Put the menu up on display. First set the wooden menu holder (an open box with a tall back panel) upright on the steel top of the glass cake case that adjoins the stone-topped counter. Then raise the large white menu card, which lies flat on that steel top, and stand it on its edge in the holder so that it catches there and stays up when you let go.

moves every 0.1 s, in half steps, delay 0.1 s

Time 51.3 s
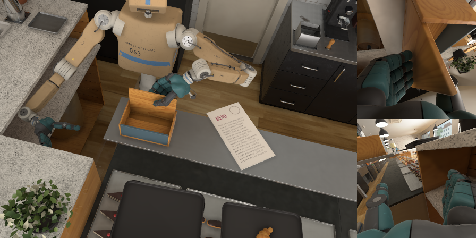C555 R378845441584507447447521418157t500404681i543593684m514593684r486593684l457593684e368813540 L500783469427564476508474404021t500524680i543477683m514477683r486477683l457477683e615777519

hold
Lt500509500
hold
hold
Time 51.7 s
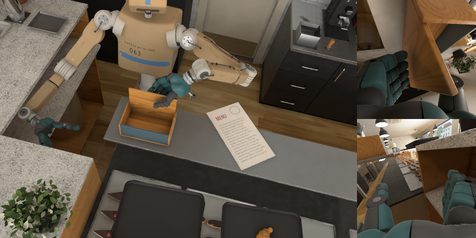C555 R378845441585507447447521418157t500404681i543593684m514593684r486593684l457593684e368813540 L500783469427564476508474404044t500536680i543466683m514466683r486466683l457466683e615776519

hold
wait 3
L504494507496500497500
L505494509
Ll500500501
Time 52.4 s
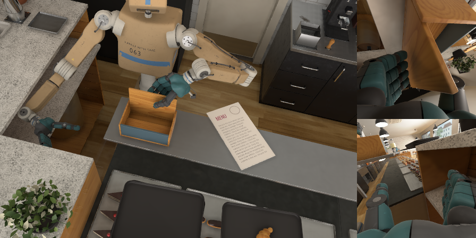C555 R378845441585507447447521418157t500404681i543593684m514593684r486593684l457593684e368813540 L500782470427564475508472404045t500537680i543466683m514466683r486466683l457466683e615775519

L505498504
hold
L505494504
L512478500502502499500
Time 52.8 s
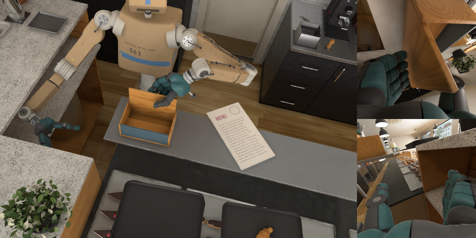C555 R378845441584507447447521418157t500404681i543593684m514593684r486593684l457593684e368813540 L500782470427564476508472404045t500537680i543466683m514466683r486466683l457466683e615775519

L520460496504504500500
L531442494504506500500
L539430497506506499500
L544422497506508499500
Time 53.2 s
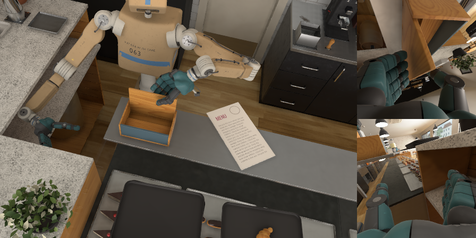C555 R378845441585507447447521418157t500404681i543593684m514593684r486593684l457593684e368813540 L505773468427565480504475403046t500537680i543466683m514466683r486466683l457466683e617766520

L544420497506508499500
L542422498508508498500
L541424496506508499500
L534428486498502501500
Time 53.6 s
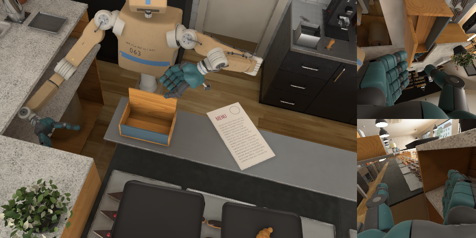C555 R378845441584507447447521418157t500404681i543593684m514593684r486593684l457593684e368812540 L515754466427567489497481402046t500537680i543466683m514466683r486466683l457466683e616756518

L524434478490496503500
L515444469481492506500
L505458459473488508500
L501474452468484508500
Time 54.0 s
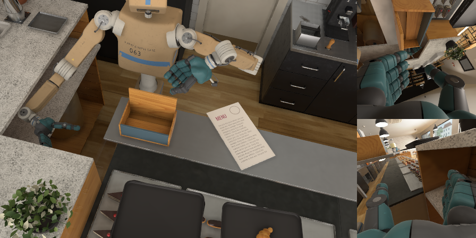C555 R378845441585507447447521418157t500404681i543593684m514593684r486593684l457593684e368813540 L519742458426562476504468405046t500537680i543466683m514466683r486466683l457466683e615752518

L498486446466484509500
L499498444466486509500
L500508441468486508500
L502516442466486509500
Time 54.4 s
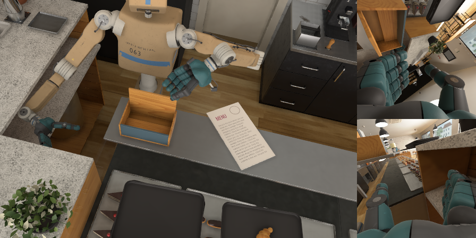C555 R378845441584507447447521418157t500404681i543593684m514593684r486593684l457593684e368813540 L518741446426551457514450415046t500537680i543466683m514466683r486466683l457466683e618750522

L504518445465486507500
L512514450465486507500
L514508454466488509500
L520504457466488509500
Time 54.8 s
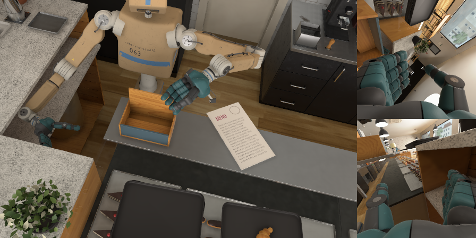C555 R379845441585507447447521418157t500404681i543593684m514593684r486593684l457593684e368813540 L519744432428534439525431432046t500537680i543466683m514466683r486466683l457466683e620752527

L524502460466488509500
L528502464466490509500
L535506467467492511500
L544512472468490513500
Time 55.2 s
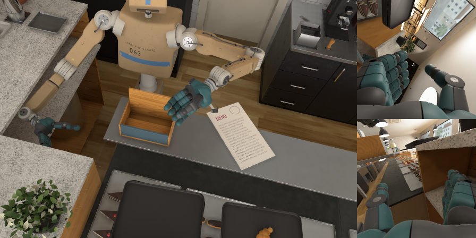C555 R378845441584507447447521418157t500404681i543593684m514593684r486593684l457593684e368813540 L525745421432509427536418456046t500537680i543466683m514466683r486466683l457466683e622758531

L552520474469490514500
L568528479477490517500
L584532484485488519500
L593532491488486520500
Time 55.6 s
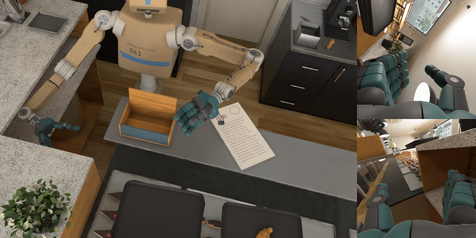C555 R379845441585507447447521418157t500404681i543593684m514593684r486593684l457593684e368813540 L540751414438488422549417474046t500537680i543466683m514466683r486466683l457466683e624764537

L593532499487486518500
L592534507486488512500
L590536515483490507500
L586540524482492501500
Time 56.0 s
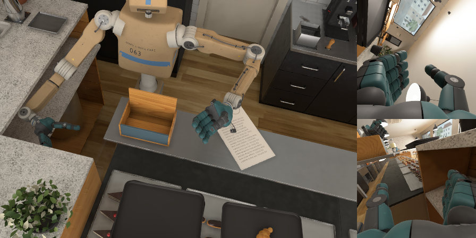C555 R379845441585507447447521418157t500404681i543593684m514593684r486593684l457593684e368812540 L561759414447474419559420488046t500537680i543466683m514466683r486466683l457466683e627764544

L582544533483496493500
L575544541485502490500
L567540548487506489500
L555530547488508491500
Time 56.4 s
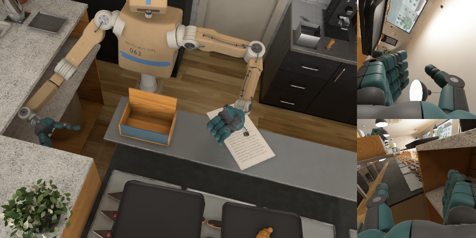C555 R379845441585507447447521418157t500404681i543593684m514593684r486593684l457593684e368812540 L578770421445468423553415497046t500537680i543466683m514466683r486466683l457466683e628763550

L544520542492508493500
L531512531495506496500
L520504523496504497500
L509498516
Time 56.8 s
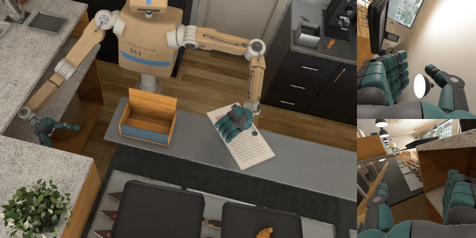C555 R379845441584507447447521418157t500404681i543593684m514593684r486593684l457593684e368812540 L586774428440467427550413498046t500537680i543466683m514466683r486466683l457466683e628763552

hold
hold
hold
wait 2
L493492508
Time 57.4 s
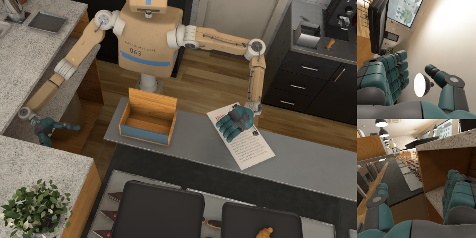C555 R379845441584507447447521418157t500404681i543593684m514593684r486593684l457593684e368812540 L586774428440467428550413498046t500537680i543466683m514466683r486466683l457466683e628763553

hold
L495492507
hold
hold
L521496525494502497500
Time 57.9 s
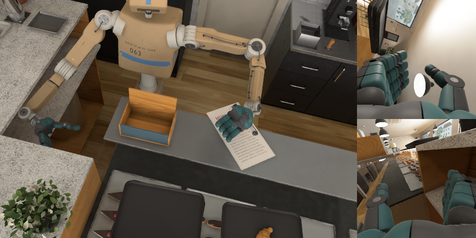C555 R379845441584507447447521418157t500404681i543593684m514593684r486593684l457593684e368812540 L586774428440467428550413498046t500537680i543466683m514466683r486466683l457466683e628762552

L544500544489504492500t500499500
L564510554489506488500t500494499i500502500m500502500r500502500l500502500
L573514558492508486500t500500501i500499500m500499500r500499500l500499500
L576516564494510485500t500494499i500502500m500502500r500502500l500502500
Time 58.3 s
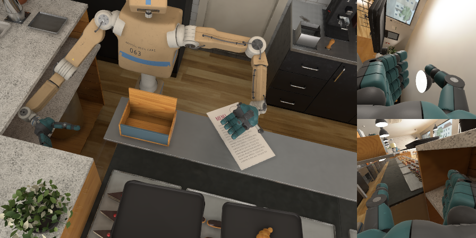C555 R379845441585507447447521418157t500404681i543593684m514593684r486593684l457593684e368812540 L597776436435467432544410502043t500535680i543466683m514466683r486466683l457466683e629758555

L573516567494512485500t500500501
L570512574495510487500t500497499i500501500m500501500r500501500l500501500
L567510577495508487500t500492499i500503500m500503500r500503500l500503500
L562508580495508487500t500499500i500499500m500499500r500499500l500499500
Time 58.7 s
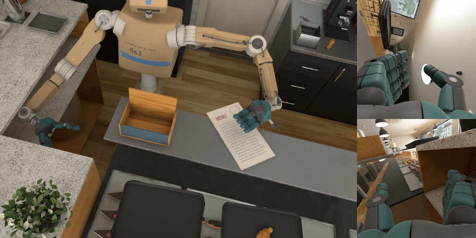C555 R379845441585507447447521418157t500404681i543593684m514593684r486593684l457593684e368812540 L613780450427473437534406502040t500534680i543467683m514467683r486467683l457467683e629757557

L557510583495508487500t500496499i500501500m500501500r500501500l500501500
L551518586497506486500t500504501
L548526588497504486500
L542534586500502487500
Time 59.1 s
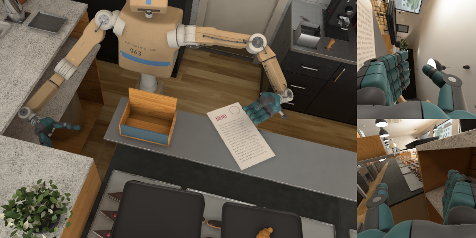C555 R379845441585507447447521418157t500404681i543593684m514593684r486593684l457593684e368812540 L626785467422480441523403502037t500531679i543468683m514468683r486468683l457468683e629758561

L535542586501502486500
L528546585501502486500
L523550583503502485500
L515554583506502485500
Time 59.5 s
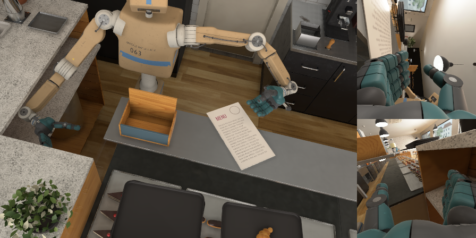C555 R379845441584507447447521418157t500404681i543593684m514593684r486593684l457593684e368812539 L634795485420489441512401501040t500534680i543468683m514468683r486468683l457468683e630761568

L510558581507502487500
L503560580507502487500
L493560575507506487500
L475560563505510488500
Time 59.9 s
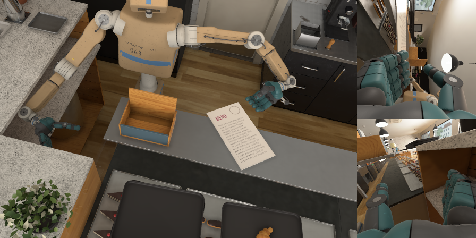C555 R379845441584507447447521418157t500404681i543593684m514593684r486593684l457593684e369812539 L637807500419499441504400496040t500534680i543468683m514468683r486468683l457468683e630763574

L461556551503512489500
L452540529498512492500
L449524507495512496500
L457512496496510497500
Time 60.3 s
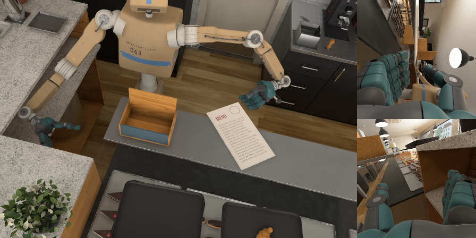C555 R379845441584507447447521418157t500404681i543593684m514593684r486593684l457593684e369812539 L628820511415505448496400496040t500534680i543468683m514468683r486468683l457468683e629766579

L470502496496508497500
L484498500
hold
hold
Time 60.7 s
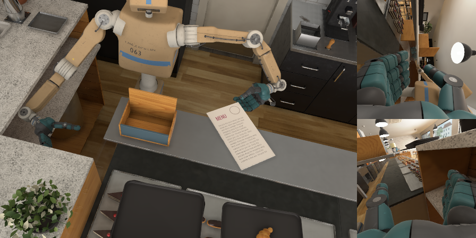C555 R379845441584507447447521418157t500404681i543593684m514593684r486593684l457593684e369812539 L623822510412505452495400498040t500534680i543468683m514468683r486468683l457468683e629766579

hold
hold
hold
L498496501
L497498499
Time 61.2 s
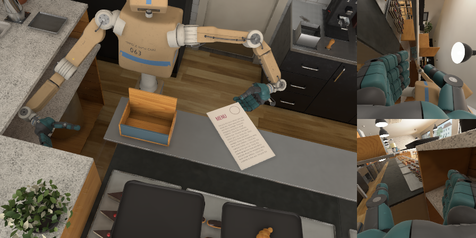C555 R379845441584507447447521418157t500404681i543593684m514593684r486593684l457593684e369812539 L623822510412505452495400498040t500534680i543468683m514468683r486468683l457468683e629766578

hold
hold
hold
L490496478t500496500i500503500m500503500r500503500l500503500
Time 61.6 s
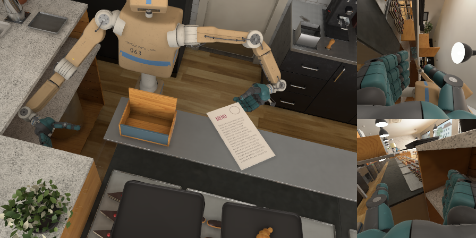C555 R379845441584507447447521418157t500404681i543593684m514593684r486593684l457593684e369812539 L623822509412505452495400498040t500534680i543468683m514468683r486468683l457468683e629766578

L484496450t500495500i500504500m500504500r500504500l500504500
L478494435
L479494436t500499500i500499500m500499500r500499500l500499500
L483496443t500496499i500501500m500501500r500501500l500501500
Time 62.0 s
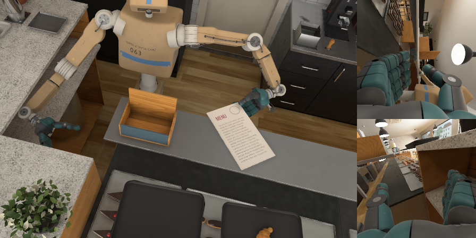C555 R379845441584507447447521418157t500404681i543593684m514593684r486593684l457593684e369812539 L620822498412505453496400498033t500530680i543472683m514472683r486472683l457472683e629769575

L485496451t500499500
L488494466t500498499i500501500m500501500r500501500l500501500
L490494478t500494499i500502500m500502500r500502500l500502500
L493496492t500490497i500503499m500503499r500503499l500503499
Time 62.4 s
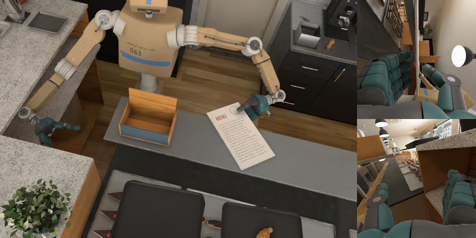C555 R379845441584507447447521418157t500404681i543593684m514593684r486593684l457593684e368812540 L617822487412505453496400498030t500528680i543472683m514472683r486472683l457472683e629773570

Lt500492498
Lt500502501i500499501m500499501r500499501l500499501
L499496503t500506502i500500501m500500501r500500501l500500501
Lt500507502
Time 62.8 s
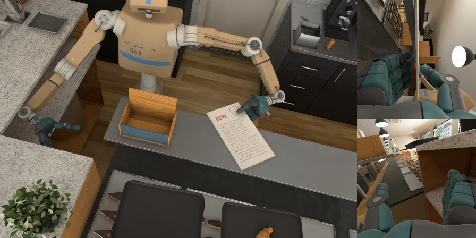C555 R379845441584507447447521418157t500404681i543593684m514593684r486593684l457593684e368812540 L617822486412505452495400498026t500525679i543473683m514473683r486473683l457473683e629773570

Lt500500501i500502500m500502500r500502500l500502500
Lt500497501i500505500m500505500r500505500l500505500
hold
Lt500496500i500504500m500504500r500504500l500504500
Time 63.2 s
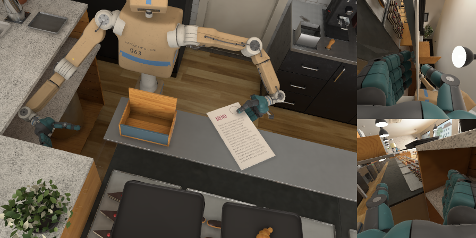C555 R379845441584507447447521418157t500404681i543593684m514593684r486593684l457593684e368812540 L617822486412505452495400498023t500525680i543477683m514477683r486477683l457477683e629773570

Lt500495500i500504500m500504500r500504500l500504500
Lt500495500i500504500m500504500r500504500l500504500
Lt500495500i500504500m500504500r500504500l500504500
Lt500495500i500504500m500504500r500504500l500504500
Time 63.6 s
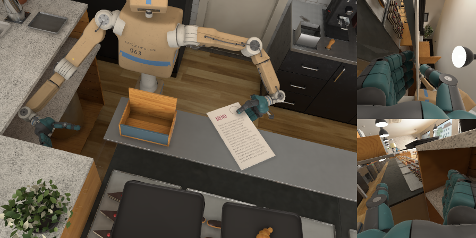C555 R379845441584507447447521418157t500404681i543593684m514593684r486593684l457593684e368812540 L617822486412505452495400498014t500521680i543481683m514481683r486481683l457481683e629773570

Lt500495500i500504500m500504500r500504500l500504500
Lt500495500i500504500m500504500r500504500l500504500
Lt500501500i500504500m500504500r500504500l500504500
Lt500501500i500504500m500504500r500504500l500504500
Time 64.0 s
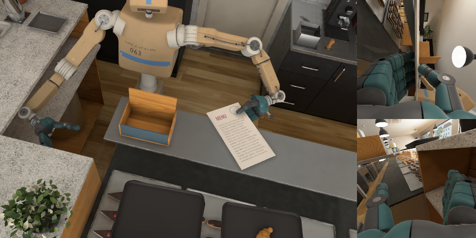C555 R379845441584507447447521418157t500404681i543593684m514593684r486593684l457593684e369812540 L617822486412505452495400498006t500517681i543486683m514486683r486486683l457486683e629773570

Li500504500m500504500r500504500l500504500
Li500504500m500504500r500504500l500504500
Li500504500m500504500r500504500l500504500
Lt500497499i500499500m500499500r500499500l500499500
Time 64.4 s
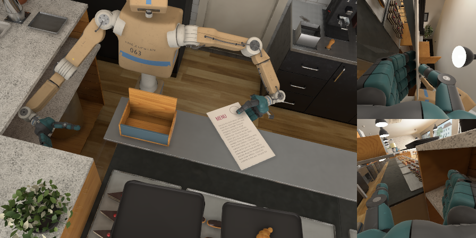C555 R379845441584507447447521418157t500404681i543593684m514593684r486593684l457593684e369812540 L617822486412505452495400498004t500519681i543490683m514490683r486490683l457490683e629773570

Lt500491497i500501499m500501499r500501499l500501499
Lt500484494i500504498m500504498r500504498l500504498
Lt500481491i500506497m500506497r500506497l500506497
Lt500483492i500506497m500506497r500507497l500507497
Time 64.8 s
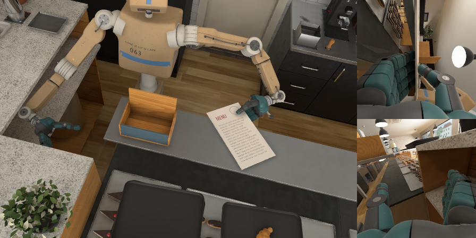C555 R379845441584507447447521418157t500404681i543593684m514593684r486593684l457593684e369812540 L617822486412505452495400498000t500515679i543490683m514490683r486490683l457490683e629773570

Lt500483492i500507497m500507497r500508497l500508497
L498494505r500507497
L499480510
L498464513501502502500
L494444506503508505500
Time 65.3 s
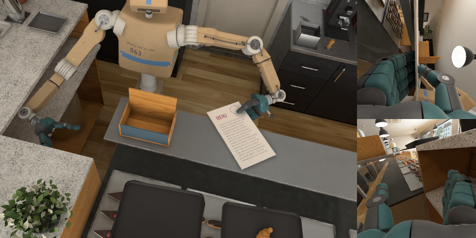C555 R379845441584507447447521418157t500404681i543593684m514593684r486593684l457593684e369812540 L617820487412505452495400498000t500515679i543490683m514490683r486490683l457490683e629771570

L487430493506516511500
L477418483510522515500
L471412477511526517500
L464414476515526515500
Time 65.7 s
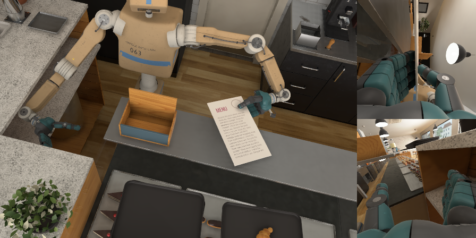C555 R379845441584507447447521418157t500404681i543593684m514593684r486593684l457593684e369812539 L613803483406500467504401489000t500515679i543490683m514490683r486490683l457490683e629762562

L457422476518524513500
L446426472520524512500
L439430467522524511500
L433436464523520508500
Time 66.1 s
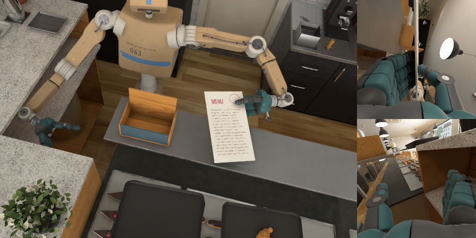C555 R379845441584507447447521418157t500404681i543593684m514593684r486593684l457593684e368812540 L604789477402496482509404474000t500515679i543490683m514490683r486490683l457490683e629760555

L428438464523518504500
L426438465522516502500
L427438467521514500500
L426434469518510499500
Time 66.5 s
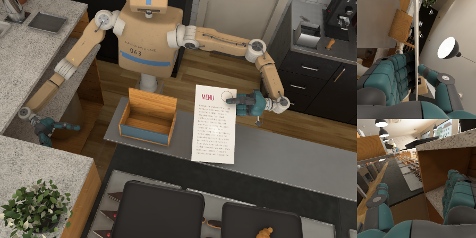C555 R379845441584507447447521418157t500404681i543593684m514593684r486593684l457593684e368812540 L587775467400496498505412454000t500515679i543490683m514490683r486490683l457490683e627760546

L427430471515510499500
L430428476515508499500
L432426480513506500500
L435422485512506498500
